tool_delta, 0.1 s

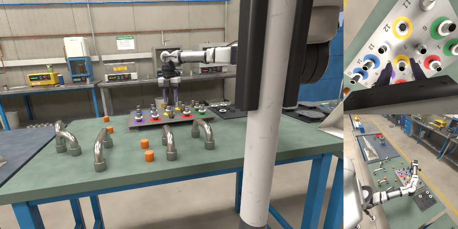R -20 213 991, -1 100 1, 93 1 -37, 48. Base. Camera 313, -2 29 96, 100 6 0

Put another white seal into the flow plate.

R539539500500500500500 B500500500
